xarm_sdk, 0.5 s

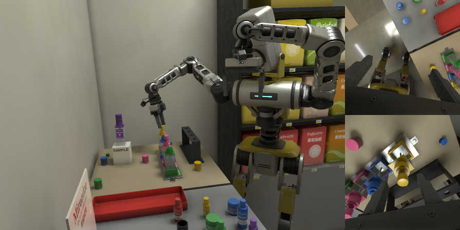R 143 -534 996, -6 20 -98, -96 -27 0, 54. L 404 -10 1237, 0 0 -100, 0 -100 0, 110. Base. Camera 1290 244 1395, -83 -51 -24, -51 86 -5
right.set_servo_cartesian([142.7, -533.6, 995.5, 179.9, 12.2, -74.2])
right.set_gripper_position(421)
left.set_servo_cartesian([403.6, -9.7, 1236.7, 180.0, 0.0, 0.0])
left.set_gripper_position(850)
base.move(0.0, 0.0, 0.0)

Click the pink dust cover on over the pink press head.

right.set_servo_cartesian([203.9, -546.2, 1008.4, 180.2, 6.8, -76.8])
right.set_gripper_position(430)
left.set_servo_cartesian([403.7, -9.5, 1236.6, 180.0, 0.0, 0.0])
